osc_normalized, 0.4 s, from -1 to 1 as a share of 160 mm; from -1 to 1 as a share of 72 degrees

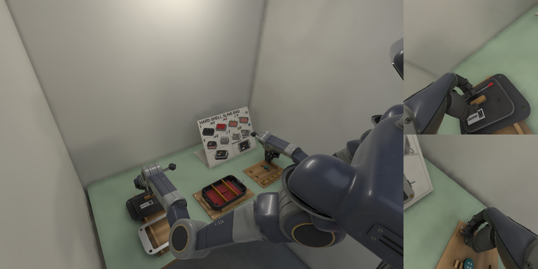R 565 -409 832, 0 0 -100, -1 -100 0, 8, tips 15 34 124, 24 57 126, 7 57 125, -10 40 65, -21 40 59. L 670 342 895, 0 0 -100, -100 -5 0, 20, tips 15 -30 124, 24 -64 125, 6 -65 126, -10 -40 66, -21 -39 60. Base. Camera 4 522 1623, 69 -49 -53, -57 -82 3

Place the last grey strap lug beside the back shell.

[0.000, -0.004, 0.063, 0.000, 0.000, 0.000, 1.00, 0.012, 0.057, -0.025, 0.000, -0.040, -0.011, -0.007, -0.035, -0.017, 0.000, 0.000, -0.024, 0.005, 0.007, -0.022, 0.000, 0.000, 0.000, 0.000, 0.000, 0.000, 0.59, 0.000, 0.000, 0.000, 0.000, 0.000, 0.000, 0.000, 0.000, 0.000, 0.000, 0.000, 0.000, 0.000, 0.000, 0.000, 0.000, 0.000, 0.000]
